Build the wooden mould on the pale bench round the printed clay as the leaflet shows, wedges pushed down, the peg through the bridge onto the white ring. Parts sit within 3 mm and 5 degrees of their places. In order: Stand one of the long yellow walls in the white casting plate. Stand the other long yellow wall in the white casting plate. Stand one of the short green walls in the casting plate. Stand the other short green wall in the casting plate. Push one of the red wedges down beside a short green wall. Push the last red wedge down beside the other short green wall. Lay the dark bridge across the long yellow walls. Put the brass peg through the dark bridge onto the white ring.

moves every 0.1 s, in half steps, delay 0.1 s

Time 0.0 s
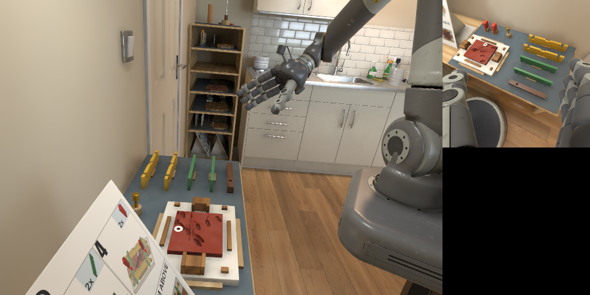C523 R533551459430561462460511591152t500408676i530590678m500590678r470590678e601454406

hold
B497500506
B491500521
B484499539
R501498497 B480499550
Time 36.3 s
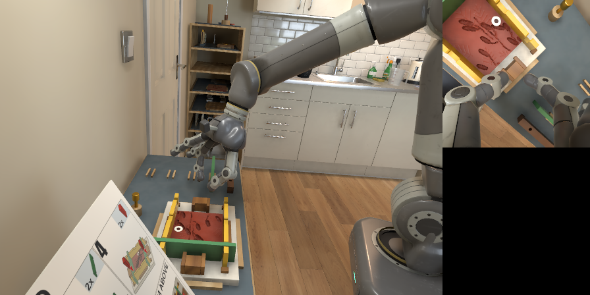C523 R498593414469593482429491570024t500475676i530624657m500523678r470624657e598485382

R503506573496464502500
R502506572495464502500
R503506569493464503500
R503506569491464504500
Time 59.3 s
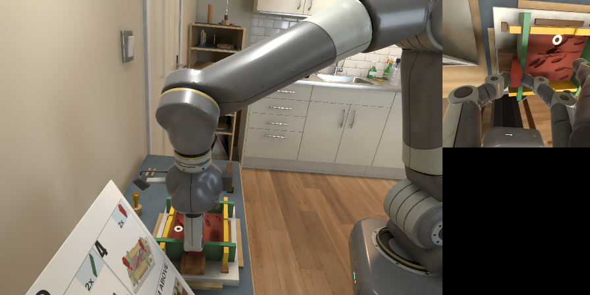C523 R496596361508599515500485599011t500481675i530596676m500516677r470594676e579490370

R496514502
hold
R500502500
R500502500
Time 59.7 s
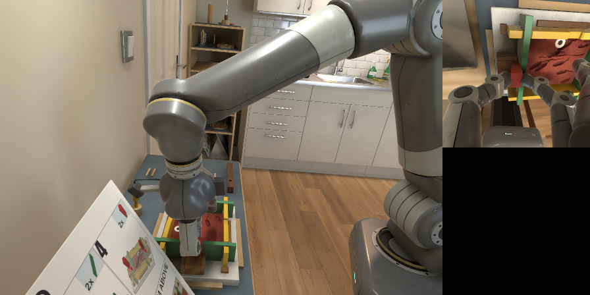C523 R495599362512598515499485599011t500481675i530596676m500516677r470594676e575491369

hold
Rt500514494m500478490
Rt500505498m500492497
Rt500499500m500501500
Rt500498500m500502500
Rt500497500m500502500
Rt500496500m500503500
Rt500494500i500514493m500506500r500514492
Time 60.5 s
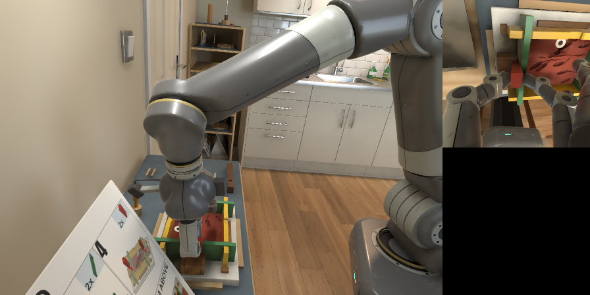C523 R495599361512598515499485599017t500479675i530596676m500519677r470594676e575491369

Rt500495501i500520489m500506501r500520489
Ri500519488m500504501r500520488
Ri500514490r500517488
R500496500i500510492r500511491
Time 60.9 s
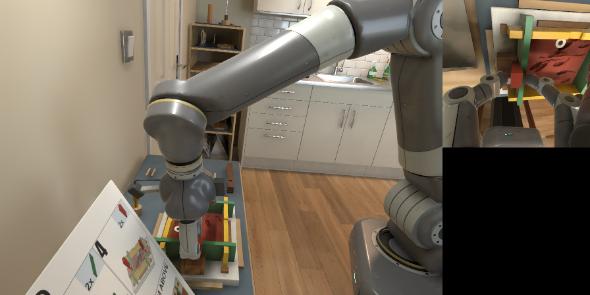C523 R495599361512598515499485599028t500474676i530615665m500525678r470614665e575491369

R501484502499500507500i500507494r500508494
R501472506496498515500
R496468515493498523500i500502498
R485474520494500529500
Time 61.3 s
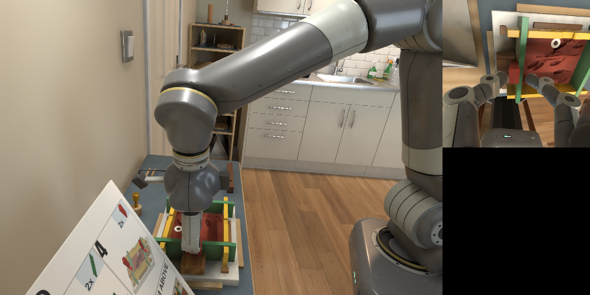C523 R495595362504599513499487599028t500473676i530623658m500525678r470625657e580489370

R473482523493500532500i500501499
R463488521491498533500
R443494515491498533500
R424498506491498533500
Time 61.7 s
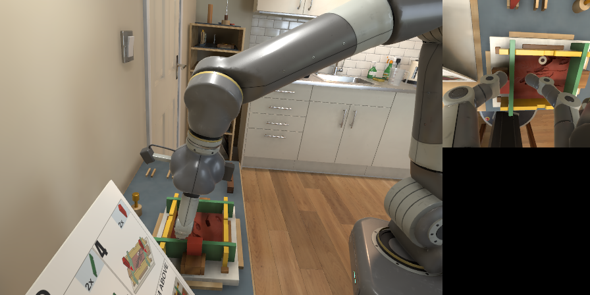C523 R487592367481598507501493600028t500473676i530624657m500525678r470624657e590486372

R411504498489498534500
R407508498489498534500
R408510500490500531500
R411512498493500527500
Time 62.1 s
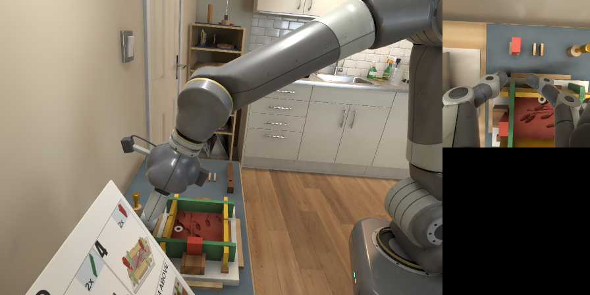C523 R467592367458591499500501600028t500473676i530625657m500525678r470624657e586487373

R431514498494500520500
R455514498497498512500
R476508500499498507500
hold
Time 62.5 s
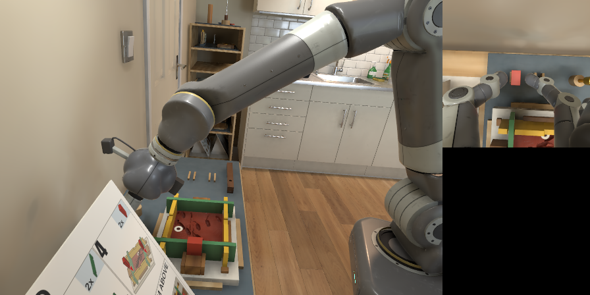C523 R454595367448585496499504600028t500473676i530625657m500525678r470624657e578490375

hold
hold
R502514499
R502526499
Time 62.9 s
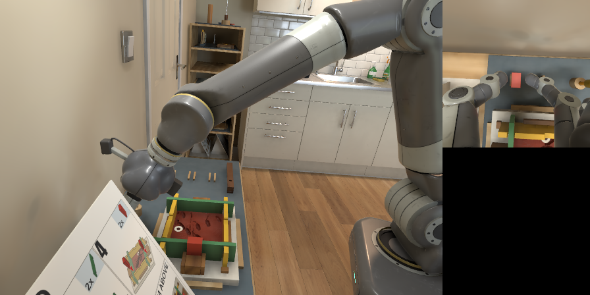C523 R453595367447585496499504600028t500473676i530625657m500525678r470624657e577490375

R500530500
R500528500
R500526500
R502522499
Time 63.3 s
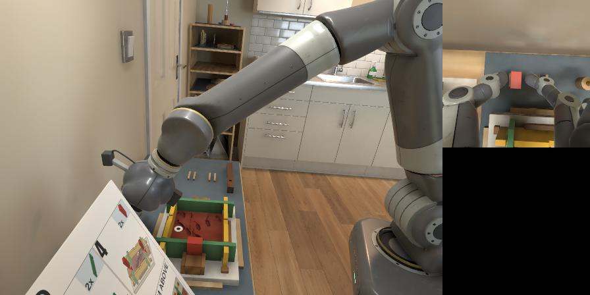C523 R453602366447585496499504600028t500473676i530625657m500525678r470624657e574492375

R500512500
hold
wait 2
Rt500505500m500495500
hold
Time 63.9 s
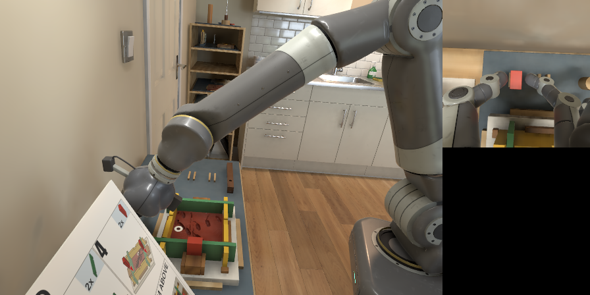C523 R453604366447585496499504600028t500473676i530625657m500525678r470624657e573492375

Rm500494500
Rt500505500m500494500
Rt500505500m500494500
Rm500494500
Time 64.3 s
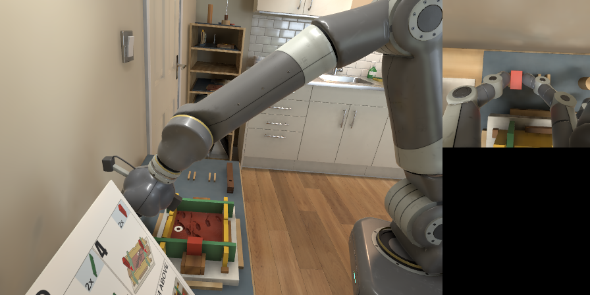C523 R453604366447585496499504600016t500479676i530625657m500518679r470624657e573492375

Rt500503499i500499501m500493497
Rt500511495i500494505m500481491r500497503
Rt500518492i500493506m500471485r500493506
Rt500520491i500492506m500470484r500491508
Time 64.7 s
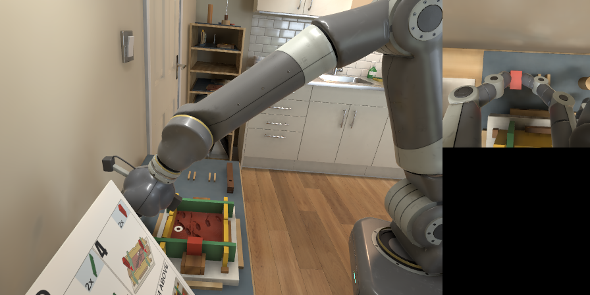C523 R453604366447585496499504600012t500480676i530621660m500516678r470623659e573492375

R500488500t500520491i500492506m500469484r500492506
R500466500i500492506r500491506
R510444508i500492505r500494504
R523434522i500492505
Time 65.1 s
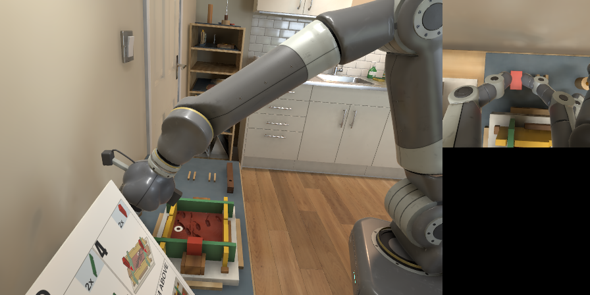C523 R453599367447585496499504600011t500481675i530612667m500516678r470608670e575491375

R541438541500500496500i500492505r500502498
R557450558499500494500i500492505
R567464571499500494500i500492504
R575478578499500494500i500493504r500505497
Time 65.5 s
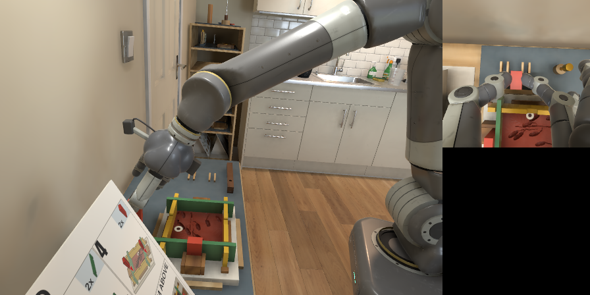C523 R464587377449586496499504600011t500481675i530602673m500516678r470602674e587487376

R577490577499500494500i500494503
R577496577500500491500
R578500579500500491500
R575504578501500493500
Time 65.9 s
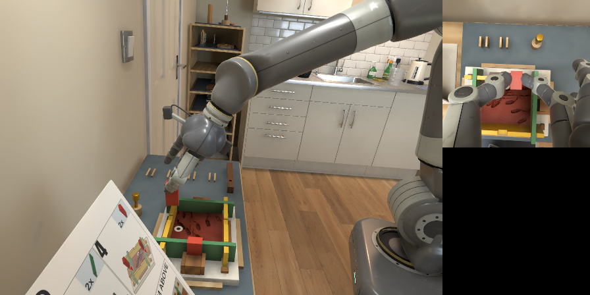C523 R480584393453588496500505600011t500481675i530595676m500516678r470607671e600484377

R566506569499500494500
R550508552
R529508531
R512504512501500497500
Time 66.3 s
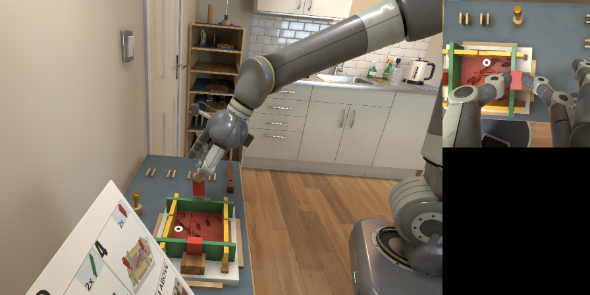C523 R494586407455589495500505600011t500481675i530595676m500516678r470608671e608483376

hold
hold
hold
R500510500502502499500
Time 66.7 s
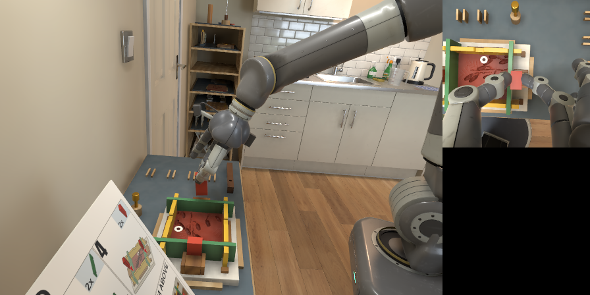C523 R494586407456590495500505600011t500481675i530595676m500516678r470608671e608483376

R499520498
R499526498500502500500
R499528498
R499524498
